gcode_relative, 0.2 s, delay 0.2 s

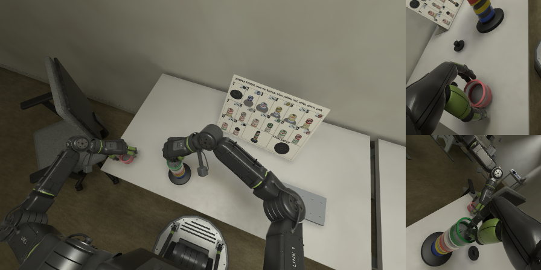R 388 175 204, -7 17 -98, -34 92 18, 0, tips 15 40 124, 17 51 125, 6 45 63, -10 43 56, -22 42 51. L 362 446 35, 0 0 -100, -59 81 0, 69, tips 15 -5 124, 24 -89 126, 6 -89 125, -10 -40 66, -21 -39 59. Base. Camera 224 -10 877, 41 15 -90, 35 -94 0

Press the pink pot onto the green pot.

T1 G91 G1 X0.0 Y-0.1 Z6.9 A0.0 B0.0 C-0.5 S2.3
T1 M100 (thumb) -0.3 -4.8 0.1
T1 M100 (index) -0.6 5.7 0.1
T1 M100 (middle) 0.0 0.0 1.1
T1 M100 (ring) 0.1 -0.7 1.6
T1 M100 (little) -0.2 -1.0 1.6
T2 G91 G1 X-0.3 Y-0.3 Z9.1 A0.2 B-0.1 C-0.8 S37.7
T2 M100 (thumb) 0.4 -11.7 -2.4
T2 M100 (index) -0.5 2.7 -1.0
T2 M100 (middle) 0.0 2.1 -1.2
T2 M100 (ring) 0.0 0.0 -2.2
T2 M100 (little) -0.2 -0.5 -1.0
